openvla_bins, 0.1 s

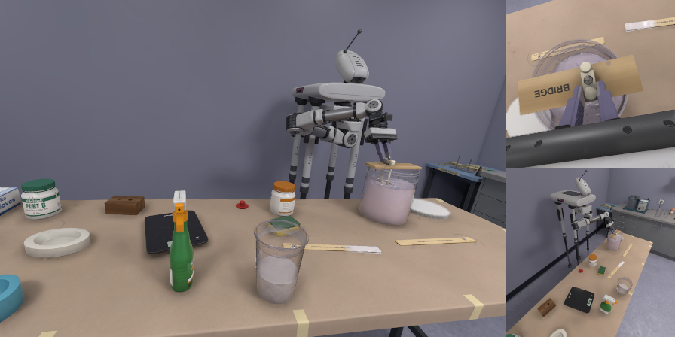R 518 -41 913, 4 95 -32, -99 -2 -17, 20. Base. Camera 421, 6 -96 -28

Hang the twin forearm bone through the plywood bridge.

128 128 128 128 128 128 1 128 128 128
